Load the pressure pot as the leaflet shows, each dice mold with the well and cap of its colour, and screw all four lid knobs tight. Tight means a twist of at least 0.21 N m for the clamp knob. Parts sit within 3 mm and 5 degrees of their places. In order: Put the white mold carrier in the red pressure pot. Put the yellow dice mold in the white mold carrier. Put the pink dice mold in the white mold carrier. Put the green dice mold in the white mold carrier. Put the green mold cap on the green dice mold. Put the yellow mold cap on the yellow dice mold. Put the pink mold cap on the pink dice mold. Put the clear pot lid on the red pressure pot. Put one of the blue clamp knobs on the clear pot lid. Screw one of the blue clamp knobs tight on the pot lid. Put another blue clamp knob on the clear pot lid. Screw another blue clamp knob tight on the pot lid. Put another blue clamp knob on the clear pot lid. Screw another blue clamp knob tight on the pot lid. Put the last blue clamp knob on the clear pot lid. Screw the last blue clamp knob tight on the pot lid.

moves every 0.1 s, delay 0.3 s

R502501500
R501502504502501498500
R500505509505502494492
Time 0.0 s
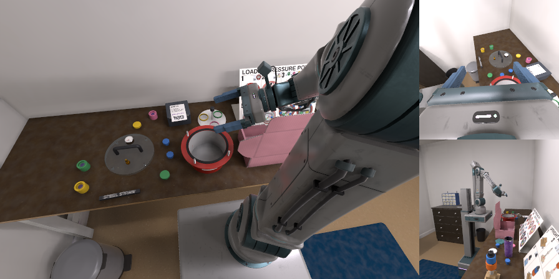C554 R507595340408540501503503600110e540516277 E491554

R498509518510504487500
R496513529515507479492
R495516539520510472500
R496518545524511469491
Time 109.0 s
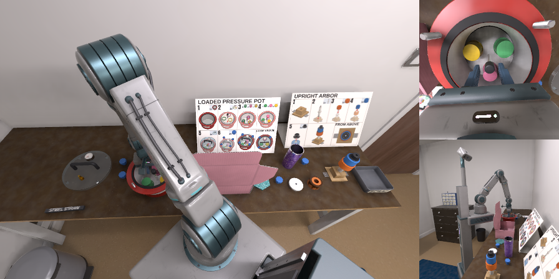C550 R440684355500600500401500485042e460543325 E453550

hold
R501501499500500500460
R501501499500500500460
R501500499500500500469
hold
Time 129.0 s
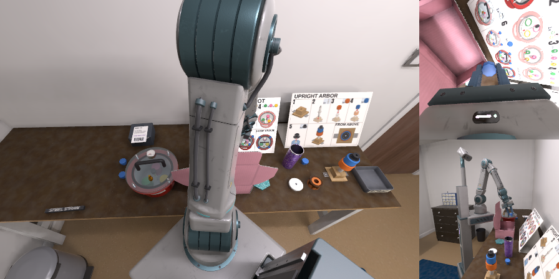C550 R528647372504593537522463590031e507521301 E453550

R456489493502452490500
R457490492503452490500
R459491492505453490500
R460491491506453490500
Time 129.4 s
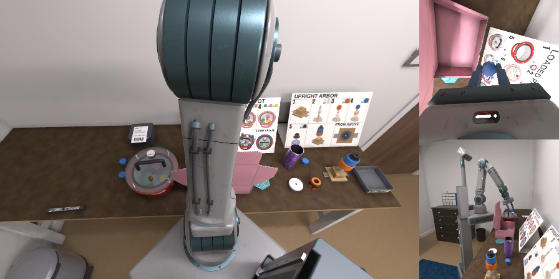C550 R509641371495593537453465581031e505519291 E453550

R461492491507453490500
R462493491508453490500
R464495490509453489500
R466496489510453489500
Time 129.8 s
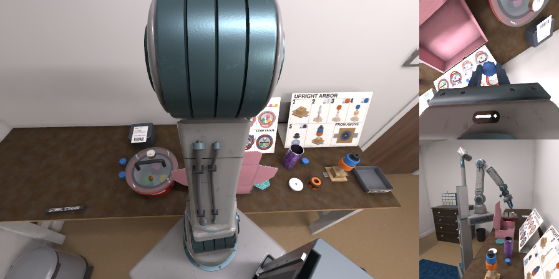C550 R491636368484593534408473529031e504519284 E453550

R468497489511454489500
R469498489512454488500
R470499488512454488500
R471500487512454487500
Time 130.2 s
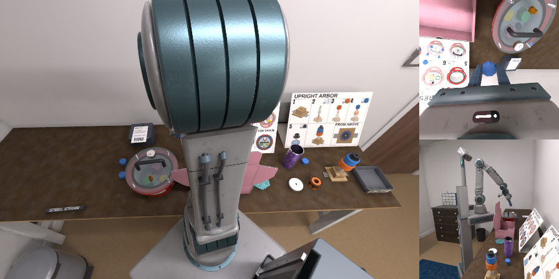C550 R474634365476592532409490460031e503518281 E453550

R473502486511455487500
R474503486511455487500
R475504486511454486500
R476505485511454486500
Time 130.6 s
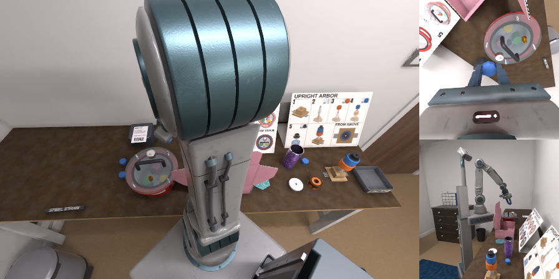C550 R461633360472591529455514412031e503518281 E453550

R477507484509454486500
R479508483508455486500
R480508483507454487500
R480509482506454487500
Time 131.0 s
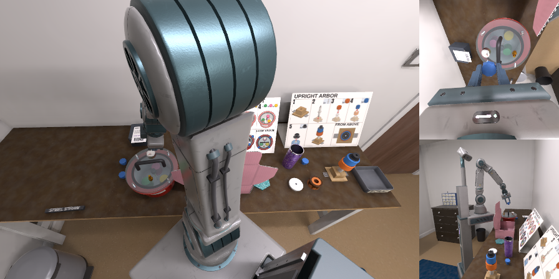C550 R450634355473593524523531408031e500519283 E453550

R481510482506454487500
R481512481505454487500
R482512481503453488500e479507529
R483513481501453488500
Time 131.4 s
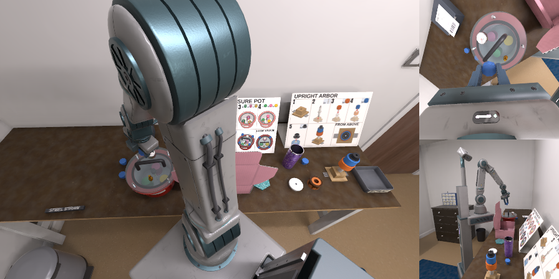C550 R440637348478596517581527448031e496519288 E453550

R484515482500453489500
R484517481499454490500
R485518482498458492500
R488518485497465494500
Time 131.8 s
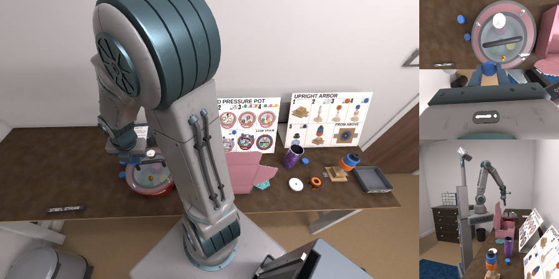C550 R432643341488599509599511513031e490521295 E453550

R494518490497478496500
R498516495499489498500
R500510498
hold
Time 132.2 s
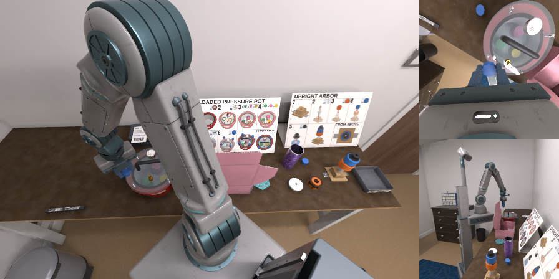C550 R426650334498600501573501568031e482525305 E453550

hold
hold
hold
hold
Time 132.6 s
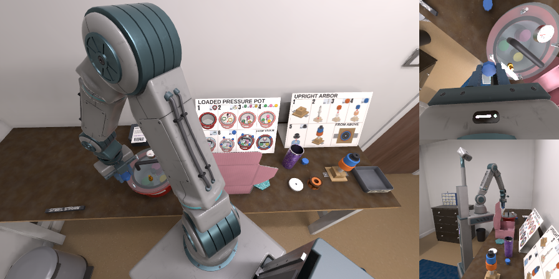C550 R425654333500600500566500575031e479527309 E453550

hold
R502506499
R502513500
R502522502
R502526502
R502523501
R501515500
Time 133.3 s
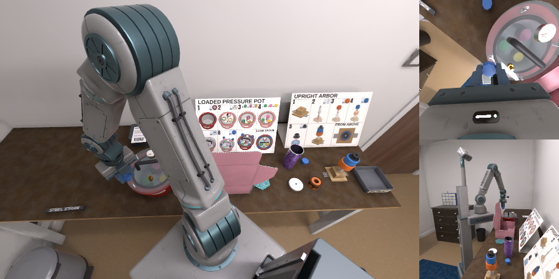C550 R425657334500600500566500575031e477528310 E453550

R501509499
R501507499
R501507499
R501506499
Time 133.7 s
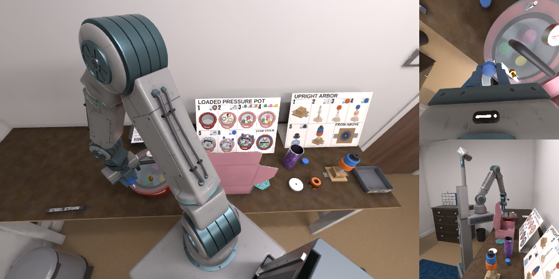C550 R425666334500600500566500575031e472532315 E453550

R501504499
hold
hold
R501501500500521499500
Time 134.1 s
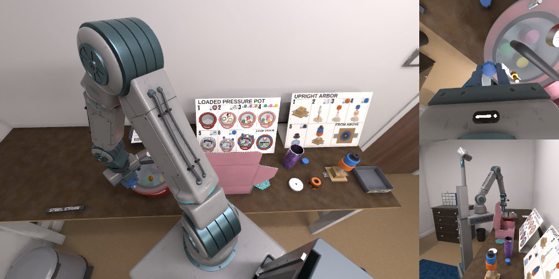C550 R425668334499600500566500575031e470533317 E453550

R501501500499543499500
R501501500499555500500
R502501500500559500500
R502501500500561500500
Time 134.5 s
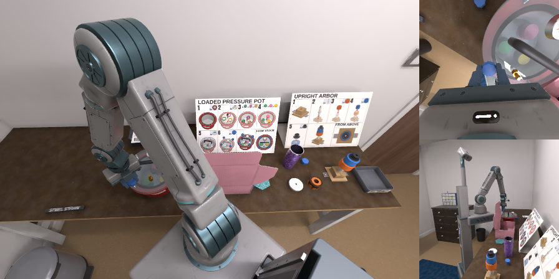C550 R425668334500600500580500560031e469533316 E453550

R502501501499561500500e482505488
R502501501499561500500
R502502501500561499500
R503502501500561499500
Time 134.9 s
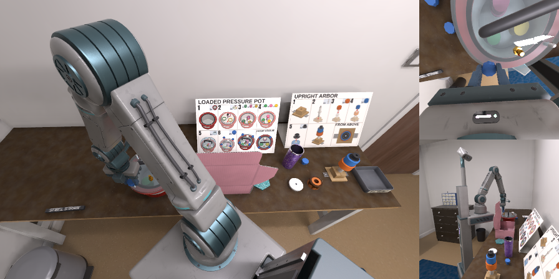C550 R425668334500600500598500479031e465532310 E453550

R503502501499561499500
R503502501499561499500
R503502501499561499500
R503502501499561499500
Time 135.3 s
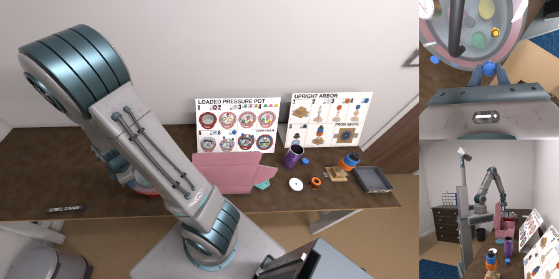C550 R425668334499600500545501411031e461532303 E453550

R503502501498561500500
R503502501498561500500e479511488
R503502500499561500500
R503502501499561500500
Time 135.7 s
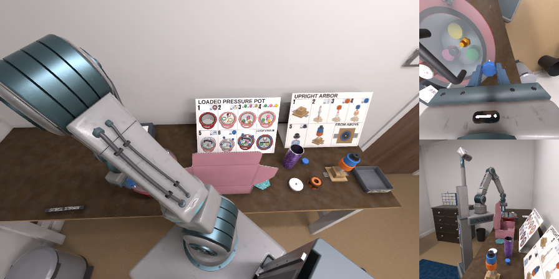C550 R425668334500600501459501409031e456533297 E453550

R503502501499561500500
R503502500500561500500
R503502500500561500500
R503503500500561500500e476518483
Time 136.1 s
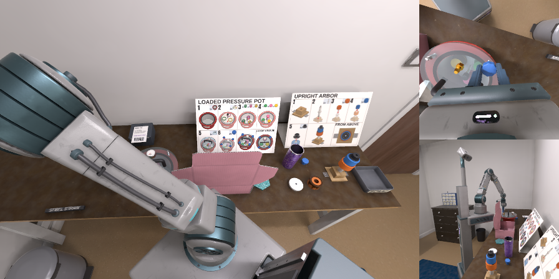C550 R425668334500600500403500474031e451535290 E453550

R503503501500561500500
R503503501500561500500
R503503501500561500500
R503503501500561500500e475524481
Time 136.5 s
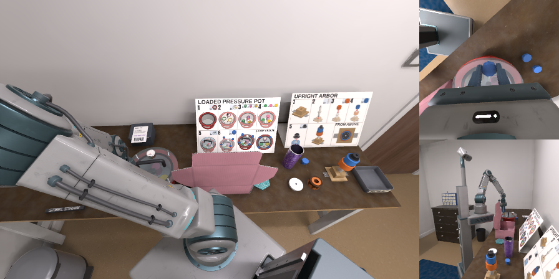C550 R425668334500600500419500558031e445538282 E453550

R503503501500561499500
R503503501499561499500
R503503501499560499500
R503503502499558500500e477527488
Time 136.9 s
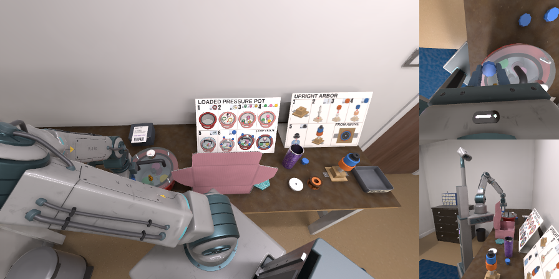C550 R425668334499600500494500600031e439544273 E453550

R503503502500551500500
R503503502500532500500
hold
hold
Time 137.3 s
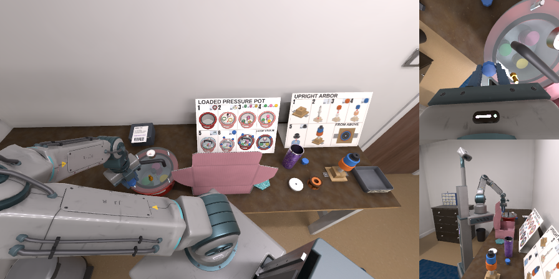C550 R425668334499600500571501570031e433551265 E453550

hold
R501501500500500500500
hold
hold
hold
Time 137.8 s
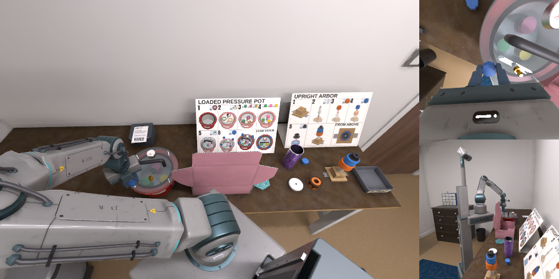C550 R425668334499600500583500556031e431554263 E453550

R501501499
hold
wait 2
R501501500500500500512
hold
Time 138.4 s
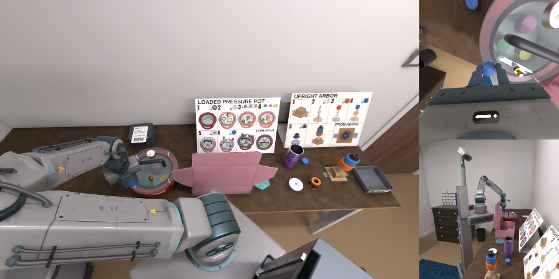C550 R425668334500600500583500556031e431554262 E453550

hold
hold
R501500499500495500500
R502501500501477500500
R503501501501457500500
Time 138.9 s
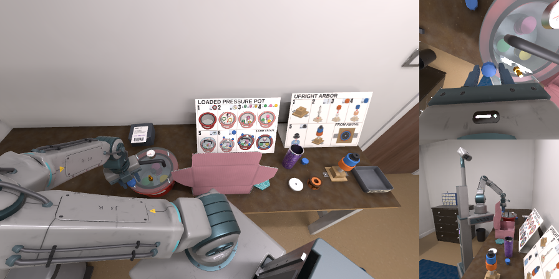C550 R425668334500600500583500556043e431554262 E453550

R503501501500445500500
R501500500500441500500e505491521
R500500499501440500500
R500500498501440500500
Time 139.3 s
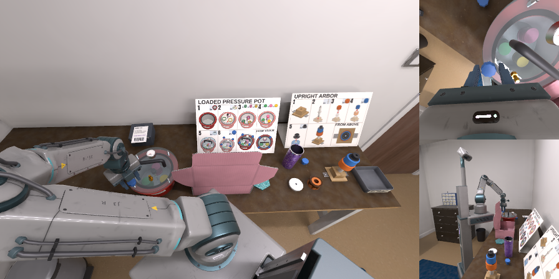C550 R425669334500600500561500579043e433551266 E453550

R501500499500440500500
R501500500500440500500
R501500499500440500500
R501500499501439500500
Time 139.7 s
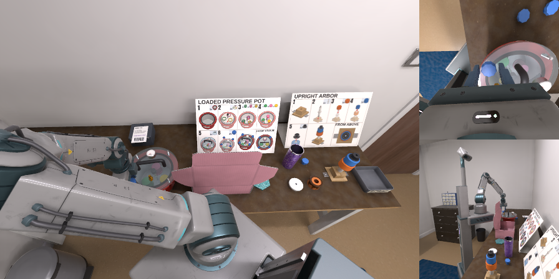C550 R425669334500600500479500598043e438544273 E453550

R501500499501439500500e506497521
R501500499500440500500
R501500499500440500500
R501500500500440500500
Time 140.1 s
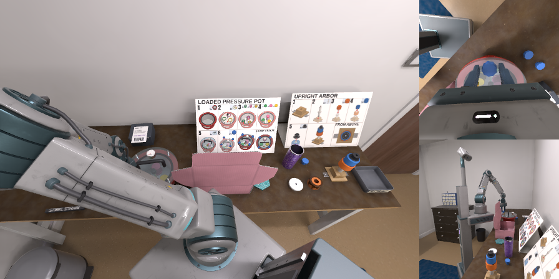C550 R425669334500600500411500546043e445538282 E453550

R501500499500440500500e504500520
R500500499500440500500
R500500499501440500500
R501500499501440501500
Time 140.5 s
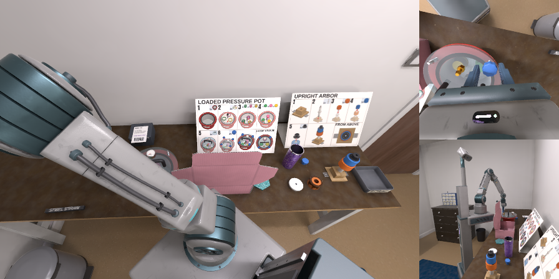C550 R425669334500600500408500460043e451535290 E453550

R501501498500440500500
R501501499500440500500e503503519
R501500499501440500500
R501500499501440500500
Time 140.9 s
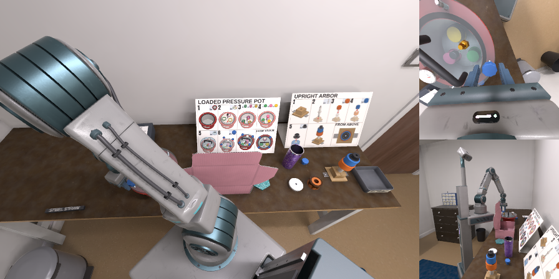C550 R425669334500600500473500404043e456533297 E453550

R501500499500440500500
R500501500500440500500
R501500499501440501500
R501500498501440501500e504505519
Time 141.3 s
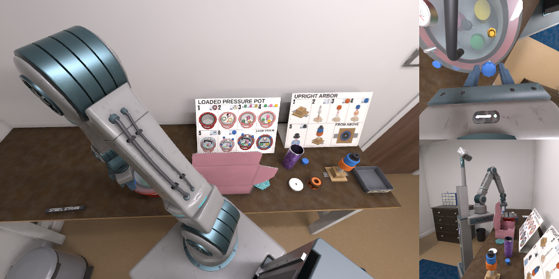C550 R425668334501600500557500418043e460532303 E453550

R501500499500440501500
R501501499500440500500
R501501500501444500500
R501500499501452500500
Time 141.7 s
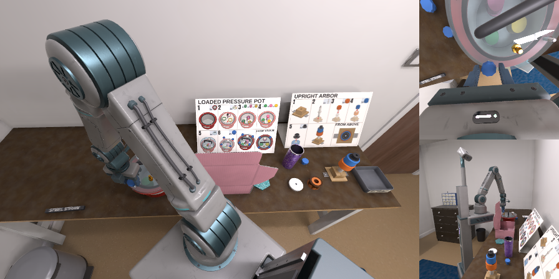C550 R425668334500600500600500492043e465532310 E453550

R501500499500471501500
R501501499500487501460
R501501499500496500460
R501501499500500500468
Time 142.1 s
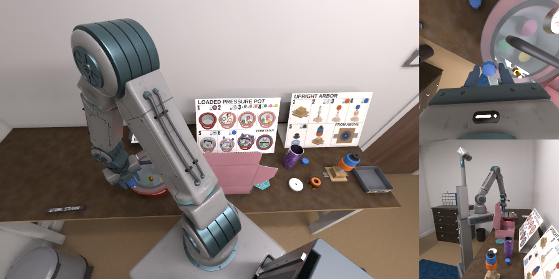C550 R425669334500600500574499567043e469533316 E453550

R501501499500501500500
R501501499500505500500
R501501499500524500500e489504497
R501501499500543500500
